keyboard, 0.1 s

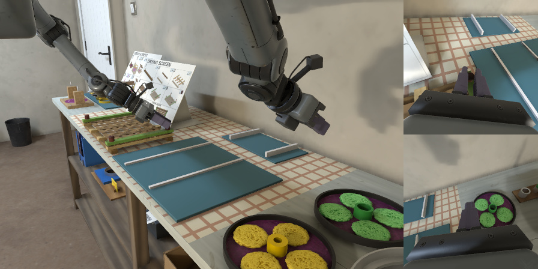R 263 209 638, 74 57 35, 43 0 -90, 0. L -135 350 1118, 82 57 9, 11 0 -99, 17. Base. Camera 418, 0 33 94, 100 0 0

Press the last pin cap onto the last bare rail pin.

L> x17
